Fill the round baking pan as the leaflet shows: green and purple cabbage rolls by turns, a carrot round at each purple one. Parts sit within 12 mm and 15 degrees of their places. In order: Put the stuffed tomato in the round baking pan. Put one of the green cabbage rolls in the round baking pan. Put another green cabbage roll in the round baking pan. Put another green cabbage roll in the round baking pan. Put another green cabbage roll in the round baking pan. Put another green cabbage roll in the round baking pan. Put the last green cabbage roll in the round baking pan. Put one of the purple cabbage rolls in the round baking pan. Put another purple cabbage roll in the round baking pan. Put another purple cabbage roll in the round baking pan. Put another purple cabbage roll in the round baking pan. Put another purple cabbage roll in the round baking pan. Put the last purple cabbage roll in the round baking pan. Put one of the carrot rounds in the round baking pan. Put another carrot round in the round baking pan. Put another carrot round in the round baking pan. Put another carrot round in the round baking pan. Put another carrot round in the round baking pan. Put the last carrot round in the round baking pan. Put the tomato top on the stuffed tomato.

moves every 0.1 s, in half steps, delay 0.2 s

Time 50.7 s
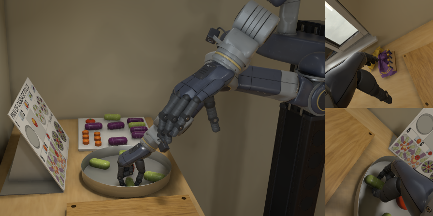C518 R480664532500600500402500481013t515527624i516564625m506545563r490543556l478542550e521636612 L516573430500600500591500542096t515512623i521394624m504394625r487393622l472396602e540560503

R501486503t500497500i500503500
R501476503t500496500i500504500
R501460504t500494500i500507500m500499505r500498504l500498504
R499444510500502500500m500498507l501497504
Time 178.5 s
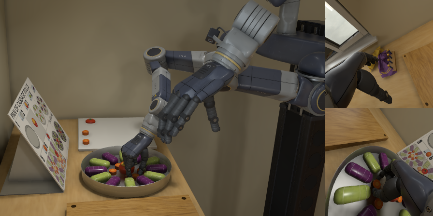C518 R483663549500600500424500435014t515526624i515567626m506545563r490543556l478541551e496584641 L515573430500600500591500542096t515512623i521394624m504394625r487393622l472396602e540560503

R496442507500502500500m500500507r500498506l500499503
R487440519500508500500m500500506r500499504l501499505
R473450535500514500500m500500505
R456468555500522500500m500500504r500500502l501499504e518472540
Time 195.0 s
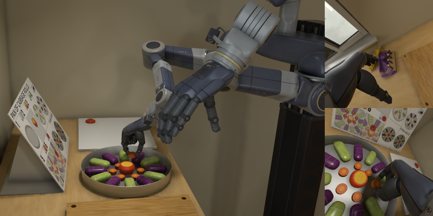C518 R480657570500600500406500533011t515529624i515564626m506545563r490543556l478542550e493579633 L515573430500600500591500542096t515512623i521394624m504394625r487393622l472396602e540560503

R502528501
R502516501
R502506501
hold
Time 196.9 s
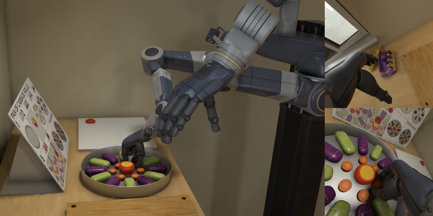C518 R479664570500600500406500533014t515527625i515566626m506545563r490543556l478542550e493583632 L515573430500600500591500542096t515512623i521394624m504394625r487393622l472396602e540560503

R501468503t500488500i500513500m500499505r500496504l501498505
R501448504i500511500m500500506r500499505l500499504
R496440511m500500506r500499503l501498504e504460520 Le500502500
R487444525500498500500m500500506r500501505l500499504e510460533
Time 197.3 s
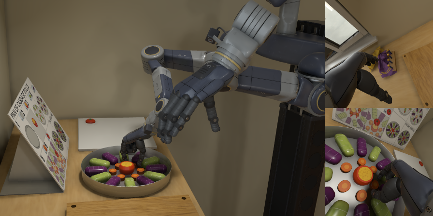C518 R479657570500600500406500533030t515516625i515578626m506544568r490540559l478540554e494579634 L515573430500600500591500542096t515512623i521394624m504394625r487393622l472396602e540560503

R480458542l501499504e517466550
R471478560500496500500e525470563
R462492576m500500501r500500502e535480577
R452498591500494500500l500500501e547482586
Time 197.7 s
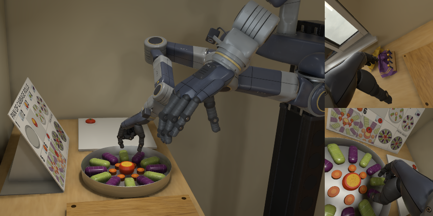C518 R476648577500600500405500532034t515513625i515580626m506544573r490541564l479539558e497571645 L516573430500600500591500542096t515512623i521394624m504394625r487393622l472396602e540560503

R448500603500492500500r500499501e558480589
R444500610499492502500r500499501e563480581
R443502612499492502500e565484571
R443504612500492500500e560488559
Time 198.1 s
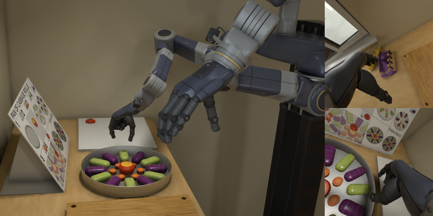C518 R464648598500600500404500527034t515513625i515580626m506544574r490541566l479539559e510567664 L515573430500600500591500542096t515512623i521394624m504394625r487393622l472396602e540560503

R444506610500490500500e552494545
R444506610499490502500e547494537
R444504610499490502500e534498524
R444504610500490500500e524502517
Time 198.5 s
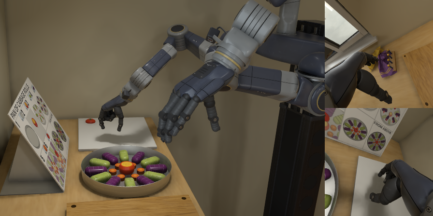C518 R449650626500600500402500519034t515513625i515580626m506544574r490540566l479539559e522564676 L515573430500600500591500542096t515512623i521394624m504394625r487393622l472396602e540560503

R444502610502490501500e515506511
R444502610501492503500e506514506
R448502605499494502500
R454502592499494502500
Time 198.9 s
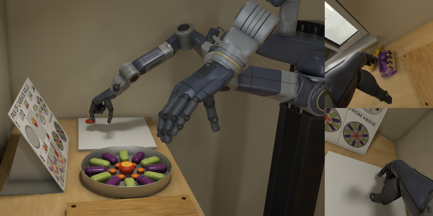C518 R437651647501600500401501513034t515513625i515580626m506544574r490540566l479539559e526565679 L515572430500600500591500542096t515512623i521394624m504394625r487393622l472396602e540560503

R461500578502494501500
R471500562502496501500
R479500544e487526494
R488500528502498501500e487512494
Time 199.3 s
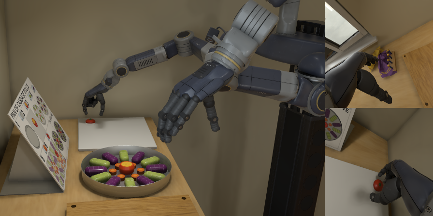C518 R427651667500600499400500509034t515513625i515580626m506544574r490540566l479539559e526575679 L515572430500600500591500542096t515512623i521394624m504394625r487393622l472396602e540560503

R495498515
hold
hold
hold
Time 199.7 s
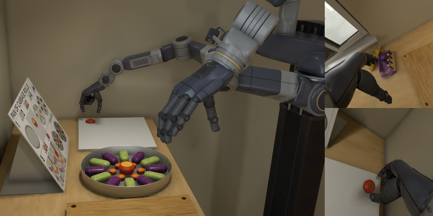C518 R424652673500600500400500508034t515513625i515580626m506544574r490540566l479539559e525577679 L515573430500600500591500542096t515512623i521394624m504394625r487393622l472396602e540560503

hold
hold
R501496496
hold
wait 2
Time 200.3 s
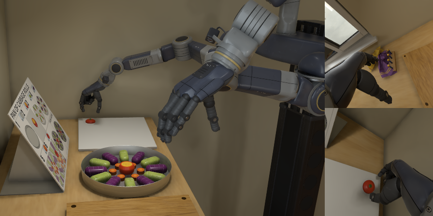C518 R424652672500600500400500508034t515513625i515580626m506544574r490540566l479539559e525577679 L515573430500600500591500542096t515512623i521394624m504394625r487393622l472396602e540560503

Ri500501500
Rt500494501i500508501
Rt500485500i500517500
Rt500479499i500521499
Rt500481498i500517497
Rt500488498
hold
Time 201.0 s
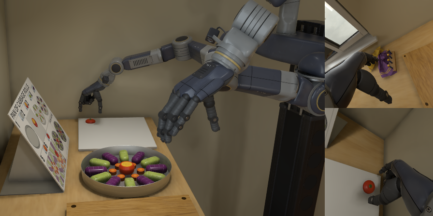C518 R424652672500600500400500508061t515496625i515599625m506544574r490540566l479539559e525577679 L515573430500600500591500542096t515512623i521394624m504394625r487393622l472396602e540560503

hold
hold
Rt500508501i500492502
R503500499t500511501i500489502
R503502499t500513501i500486501
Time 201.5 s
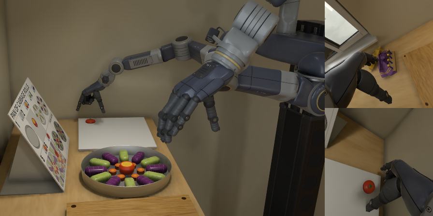C518 R424652672500600500400500508065t515492624i515601625m506544574r490540566l479539559e525577679 L515573430500600500591500542096t515512623i521394624m504394625r487393622l472396602e540560503

R503506499t500511497i500488494
R503510499t500511491i500489490
R503512499499500502500t500512486i500491487
R503514499t500508496i500498501r500500499
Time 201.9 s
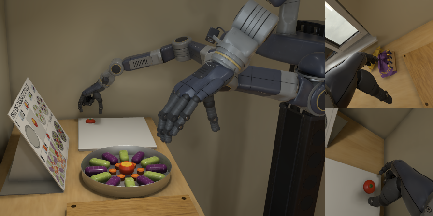C518 R424653672500600500400500508043t515507621i515585620m506544574r490540566l479539559e525578678 L515573430500600500591500542096t515512623i521394624m504394625r487393622l472396602e540560503

R504518499501500503500t499499498i500499496r499500500
R503520497t500500497i501500498r499500500
R503522497t500503495i500497497r500500499l500500499
R503520499t500500497i500499496r501500500l501500500
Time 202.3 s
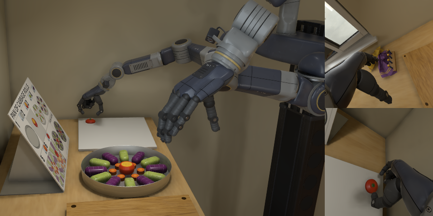C518 R424659672499600500400499508035t515513613i515581613m506544574r489540566l478539560e525581678 L515573430500600500591500542096t515512623i521394624m504394625r487393622l472396602e540560503

R503520499t500499501i500499499
R503518497499500502500t500502501i500497499m500500498r500500499l500500499
R503514497t500499500i500501500m500500501r500500501l500500501
R503514499501500503500t500503499i500498499m500499500r500500499l500500499
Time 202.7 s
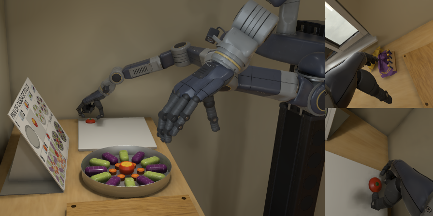C518 R424663672498600500400498507033t515513612i515579612m506544573r490540565l479539559e524584678 L515573430500600500591500542096t515512623i521394624m504394625r487393622l472396602e540560503

R503512499t501505499i501496498m500500497r500500497l500501498
R503510499t500500497i500501498m500500501r500500501l500500501
R503506499t500499499i500501500m500500501r500500501l500500501
R503506499499500502500t500502499i500499499m500500499r500501499l500500499
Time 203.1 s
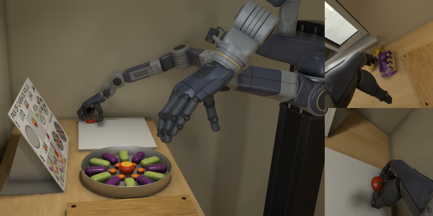C518 R424666672497600500400497507029t515517610i516577610m506544573r490540565l479539559e524586677 L515573430500600500591500542096t515512623i521394624m504394625r487393622l472396602e540560503

R503506499t500497499i500502500m500500501r500500501l501500500e497500497
Rl500500501
R500506500t501496500i500503500
hold
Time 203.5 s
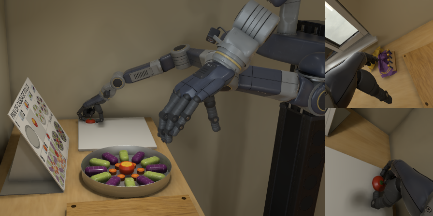C518 R424667671497600500400497507031t515516608i516579610m506543574r490540566l479539559e524586677 L516573430500600500591500542096t515512623i521394624m504394625r487393622l472396602e540560503

R504504499t501497501
hold
hold
Rt501505499i501495498
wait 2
Rt501504499i500495499
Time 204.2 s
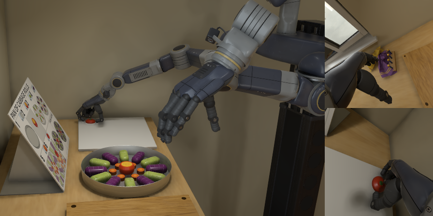C518 R424667672497600500400497507030t516515607i516577609m506543575r490540566l478539560e524586677 L515573430500600500591500542096t515512623i521394624m504394625r487393622l472396602e540560503

Rt501505500i500495500
Ri501495500
Rt500501500i500499500m500500499
Rt500504499i500496498m500500497r500501498l501500498
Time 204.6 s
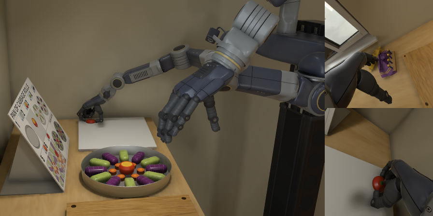C518 R424667672497600500400497507025t516518607i516573608m506543575r490540566l478539560e524587677 L515573430500600500591500542096t515512623i521394624m504394625r487393622l472396602e540560503

Rt500506499i500495498r500500497
Ri501495498m500500497l501501497
Ri501494498m500500497r500500497l501500497
Rm500500497r500500497
R503500499m500500497r500500497l500500498
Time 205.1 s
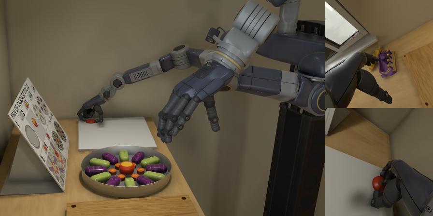C518 R424667672497600500400497507025t516519607i517573608m506544570r491540563l479540557e524587677 L516573430500600500591500542096t515512623i521394624m504394625r487393622l472396602e540560503

hold
Rt501506498m500500497r499500497l500500498
R503498499
Rm500500497r500501497l500501498
hold
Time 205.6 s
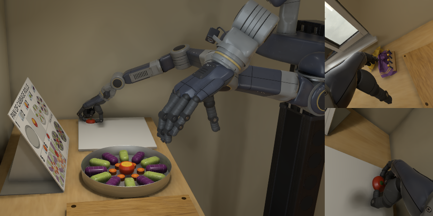C518 R424667672497600500400497507025t516519607i517573608m506544566r490540559l479540554e524586677 L515573430500600500591500542096t515512623i521394624m504394625r487393622l472396602e540560503

R503496499m500501498l500501498
Rm500501498r499501499
hold
hold
R502492501t499505499r500502499l500501500
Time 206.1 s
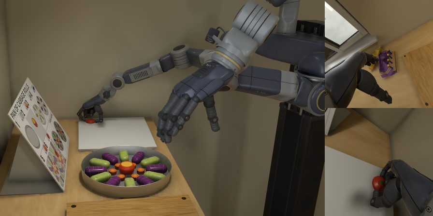C518 R424667671497600500400497507025t517519607i517573608m506545563r490541557l478541551e524586677 L515573430500600500591500542096t515512623i521394624m504394625r487393622l472396602e540560503

R503486499
R503478497
R504470495
R508462490
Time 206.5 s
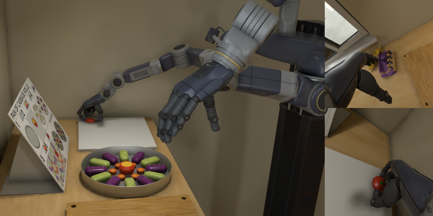C518 R424665671497600500400497508025t516519607i517573608m506545563r490543556l478542551e524585678 L515573430500600500591500542096t515512623i521394624m504394625r487393622l472396602e540560503

R511460480
R514464471
R519472464e500462500 Le500500500
R521482456e497460497
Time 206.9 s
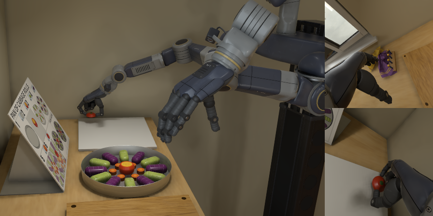C518 R426657667497600500400497508025t516519607i517573608m506545563r490543556l478542551e526578679 L515573430500600500591500542096t515512623i521394624m504394625r487393622l472396602e540560503

R526490450
R529496440
R531498434
R532498431
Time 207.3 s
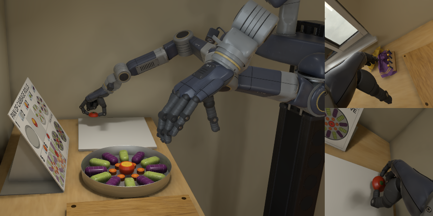C518 R431655655496600500400496508025t516519607i517573608m506545563r490543556l478542551e526570679 L515573430500600500591500542096t515512623i521394624m504394625r487393622l472396602e540560503

R532498431e490488492
R531498432e488492492
R533498433
R534498431
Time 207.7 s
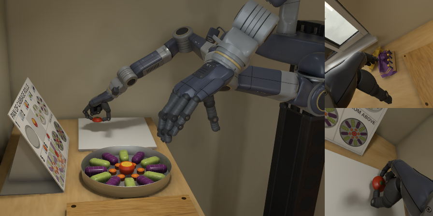C518 R438654640496600500400496508025t516519607i517573608m506545563r490543556l478542551e525567678 L515573430500600500591500542096t515512623i521394624m504394625r487393622l472396602e540559503

R532498431
R532498431e479508487
R532500431t501505499i501495499e476506483
R531500432t501504499i500497500e476510483
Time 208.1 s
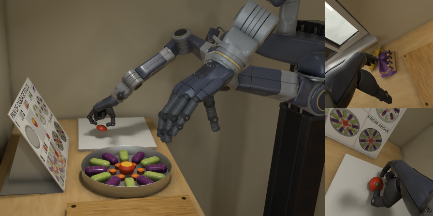C518 R444654627496600500400496508018t516523606i517568606m506545563r490543556l478542551e522570677 L515572430500600500591500542096t515512623i521394624m504394625r487393622l472396602e540559503

R533498435t501500501i500499502m500499512r500497510l501497508e475514481
R522498461t501502501i500497502e482506485
R508500488t500503501i500496501
Rt500504500i500495500
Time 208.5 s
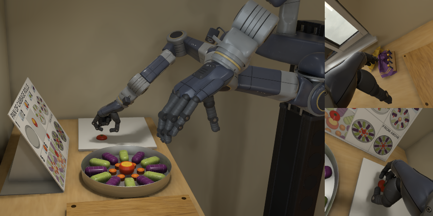C518 R450654614496600500400496508014t517525606i517566608m506543572r490540564l479539557e518572673 L515573430500600500591500542096t515512623i521394624m504394625r487393622l472396602e540560503

R502498501t500504500i501495500
Rt500504500i500495500
Ri500495500
Rt500503500i500495500
